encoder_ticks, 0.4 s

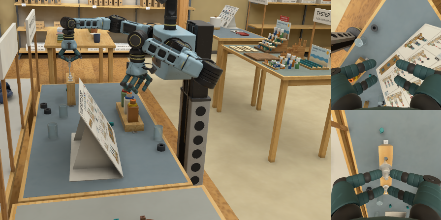R joints 100 50 -95 80 -84 93 30, 545 -298 205, 0 1 -100, -100 -1 0, 11, tips 19 -13 109, 19 14 109, -19 10 107, -19 -11 107. L joints 116 107 -91 131 -80 112 68, 289 408 250, 0 0 -100, 75 66 0, 33, tips 19 25 109, 19 -25 109, -19 -24 109, -19 25 109. Torso joints 685. Base. Camera 549 1826 728, -24 -90 -35, -97 24 5
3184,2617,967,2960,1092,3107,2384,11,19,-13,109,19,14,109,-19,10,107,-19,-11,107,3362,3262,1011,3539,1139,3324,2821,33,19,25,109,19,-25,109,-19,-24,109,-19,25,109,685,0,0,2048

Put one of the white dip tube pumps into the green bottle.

3309,2593,993,2976,1164,3236,2439,0,19,-11,107,19,11,106,-19,11,107,-19,-10,107,3364,3260,1014,3538,1142,3328,2822,34,19,25,109,19,-25,109,-19,-24,109,-19,25,109,683,0,0,2048
